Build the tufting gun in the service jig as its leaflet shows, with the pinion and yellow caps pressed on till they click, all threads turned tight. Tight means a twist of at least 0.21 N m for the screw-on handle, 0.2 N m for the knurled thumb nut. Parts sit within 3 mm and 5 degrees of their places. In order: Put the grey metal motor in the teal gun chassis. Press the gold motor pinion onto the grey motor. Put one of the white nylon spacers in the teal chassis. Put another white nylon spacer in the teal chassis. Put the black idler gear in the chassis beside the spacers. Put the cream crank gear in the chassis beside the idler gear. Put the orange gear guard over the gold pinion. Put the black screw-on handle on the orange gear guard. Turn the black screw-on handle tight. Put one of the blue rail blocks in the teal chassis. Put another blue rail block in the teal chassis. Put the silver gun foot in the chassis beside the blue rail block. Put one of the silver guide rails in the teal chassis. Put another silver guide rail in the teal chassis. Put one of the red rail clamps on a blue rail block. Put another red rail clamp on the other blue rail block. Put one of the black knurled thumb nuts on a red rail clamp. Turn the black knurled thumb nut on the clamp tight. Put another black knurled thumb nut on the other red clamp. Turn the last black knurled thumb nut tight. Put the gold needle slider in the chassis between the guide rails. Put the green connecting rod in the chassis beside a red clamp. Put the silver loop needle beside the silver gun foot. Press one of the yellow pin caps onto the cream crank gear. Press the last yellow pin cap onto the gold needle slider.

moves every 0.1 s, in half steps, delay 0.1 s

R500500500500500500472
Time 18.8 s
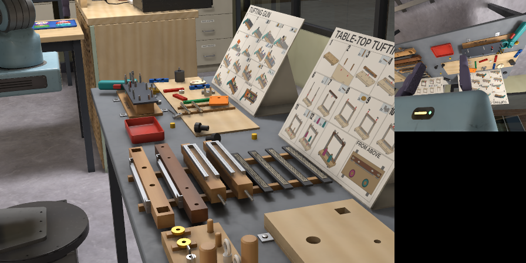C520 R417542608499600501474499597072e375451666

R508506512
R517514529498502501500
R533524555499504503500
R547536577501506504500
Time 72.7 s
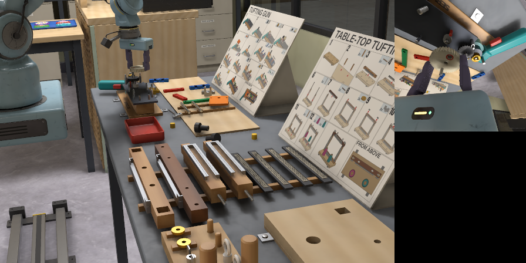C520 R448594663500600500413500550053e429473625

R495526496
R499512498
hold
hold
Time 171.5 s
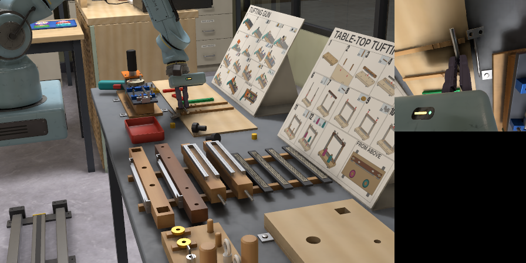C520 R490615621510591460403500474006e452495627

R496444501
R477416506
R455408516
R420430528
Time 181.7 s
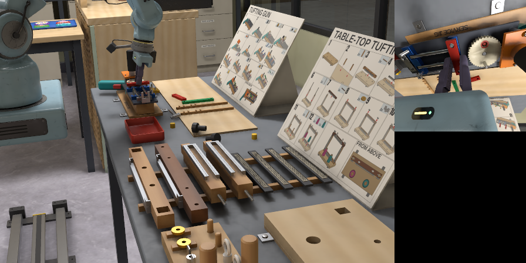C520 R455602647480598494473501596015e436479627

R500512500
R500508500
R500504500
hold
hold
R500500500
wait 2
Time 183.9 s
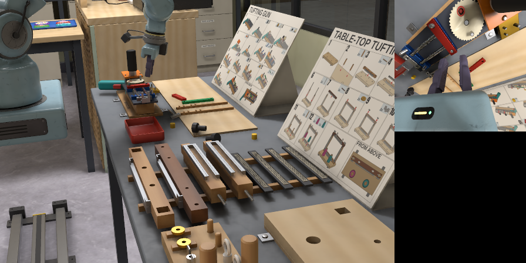C520 R466596652479598503517501599024e437479626

R564500527502572499500
R562506528500572500500
R562524523500568500500
R552540520500558500500
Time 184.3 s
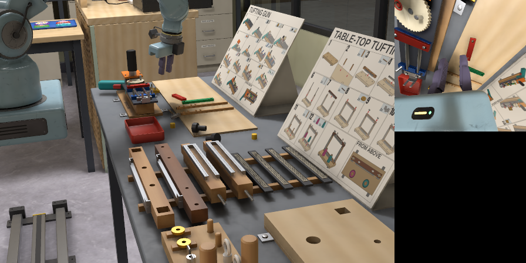C520 R478596657483598512561501579024e440484630

R532548512500536500500
R513546505502514499500
R503536501502504499500
R500522500
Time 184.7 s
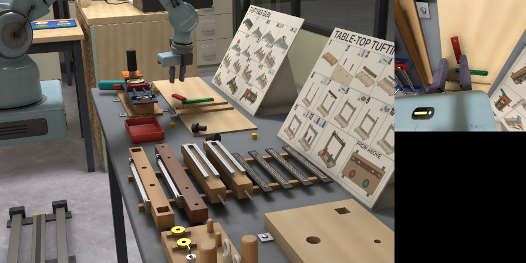C520 R487606661488598517585501552024e444493634

hold
hold
hold
hold
hold
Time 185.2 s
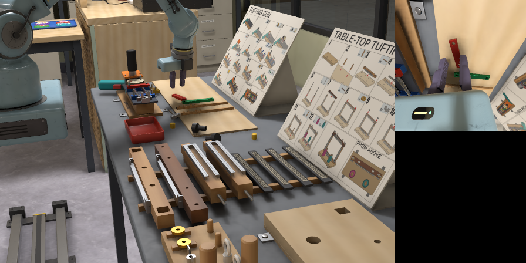C520 R487609661489598517585501552024e445495635

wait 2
R503518493
R505534489500502500500
R504540492
R501536497500500500485
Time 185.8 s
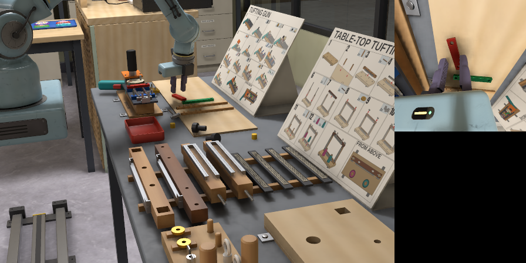C520 R488613659489598517586501551024e447497635

R499524496
R498508497
R496500498
hold
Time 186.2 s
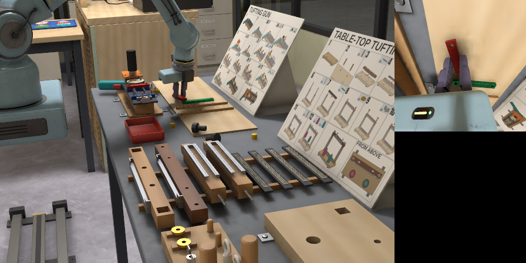C520 R488617659489598517586501551015e449500635

hold
R500478500
R497456495500496500500
R485442481500480500500
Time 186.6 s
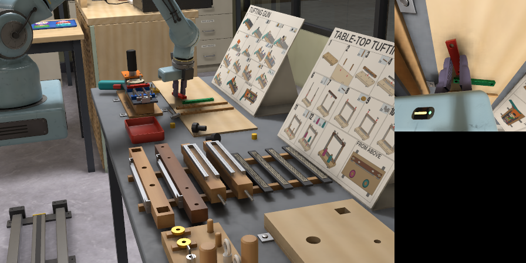C520 R487614659489598517586501552015e449499635

R471440464500460500500
R459450450500444500500
R451462442500434500500
R449468436498430501500
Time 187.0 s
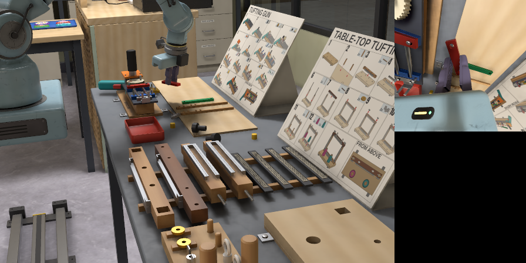C520 R480603650484598513564500577015e445487628

R449468436498428501500
R449468436500428500500
R449468436500428500500
R451472439498434501500
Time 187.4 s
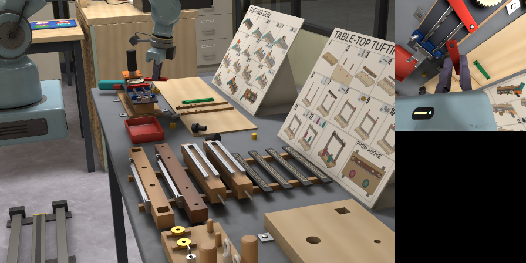C520 R469595636479598504516500599015e442477618

R456482446498440501500
R469504461498456501500
R483524478500474500500
R493528490500488500500
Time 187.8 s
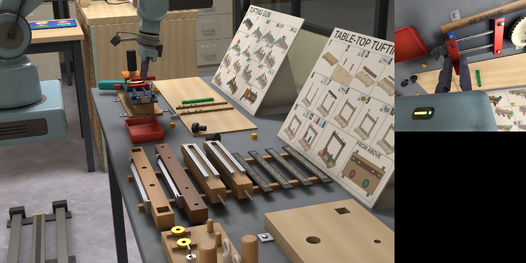C520 R461594626479598495477500597015e438471612

R499518496
R500510500
hold
hold
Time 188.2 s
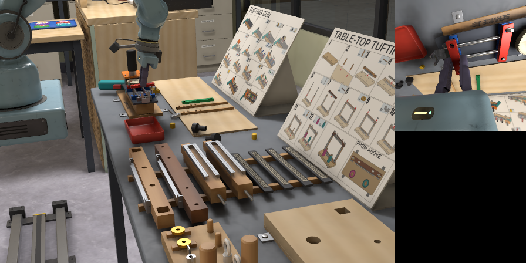C520 R461597625479598494474500597015e441473613

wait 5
R499504498
R501508497
R502510499
R501510502
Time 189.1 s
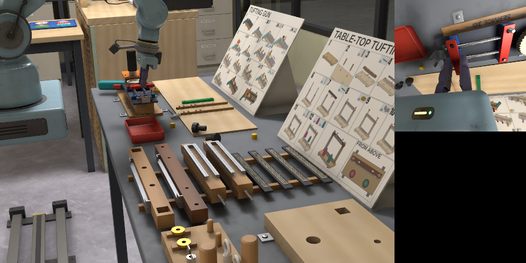C520 R461598625479598494474500597015e442474613

R500512500
R500512500
R500512500
R500512500
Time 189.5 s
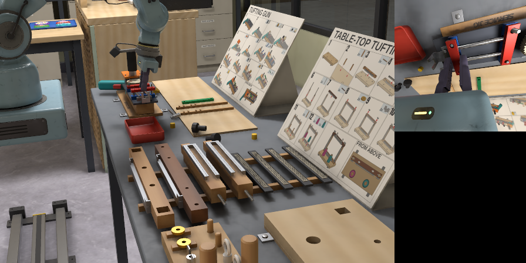C520 R461601625479598494474500597015e443475614

R500512500
R500510500
R500508500
hold
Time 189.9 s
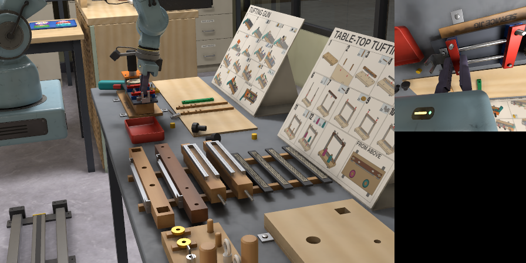C520 R461603625479598494474500597015e445477614

hold
R500500500
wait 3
R500500500500500500510
R500500500500500500505
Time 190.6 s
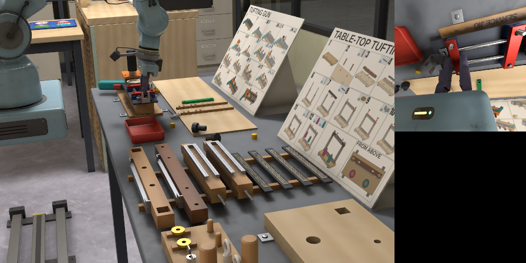C520 R461603625479598494474500597015e445477614

hold
hold
R500494500
R500478500
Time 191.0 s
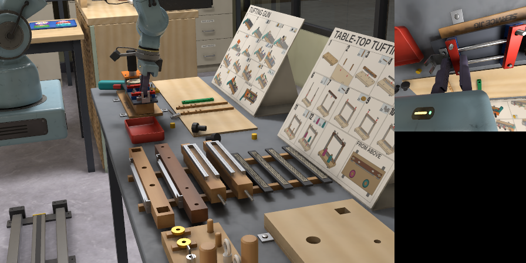C520 R461603625479598494474500597020e445477614

R507466493498502497514
R525466473498512489500
R547478449498524482500
R568488425496534476500
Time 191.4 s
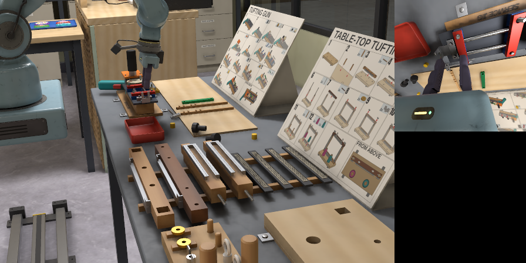C520 R463597622483598494478502597031e441473612

R578498413491538472500
R581500409488542472500
R581500406488544472500
R583500405485544471500
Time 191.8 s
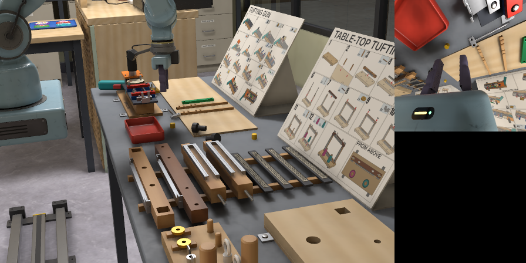C520 R481596602502599490511510599034e443472608

R580504407482542474500
R572516417481540476500
R561530430483534482500
R537544458490520490500
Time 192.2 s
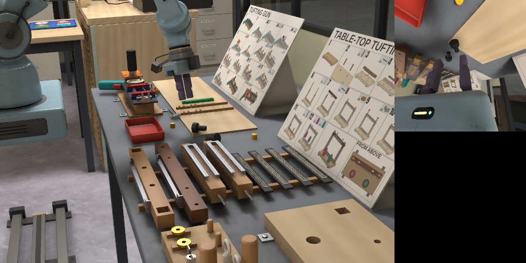C520 R498598583515596475543516589034e449479611

R515546480494508495500
R504534495
R500520500
hold
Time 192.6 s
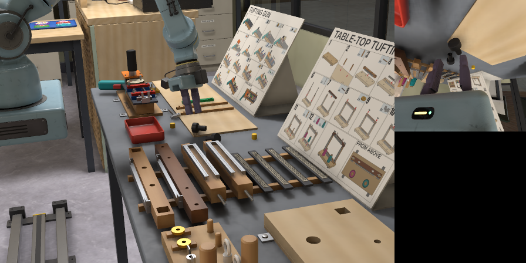C520 R501606579516594470549518585034e456488615

hold
R499500503
hold
hold
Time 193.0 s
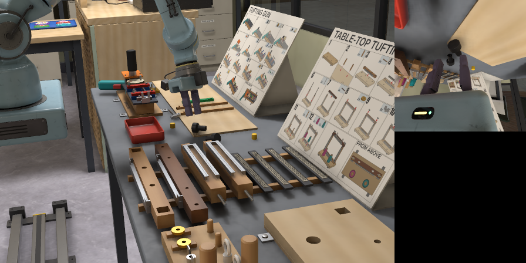C520 R501607579517594470549518585034e456489615

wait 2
R501506497500492500500
R502514496502484499500
R502528496502486499500
R501536497500492500500
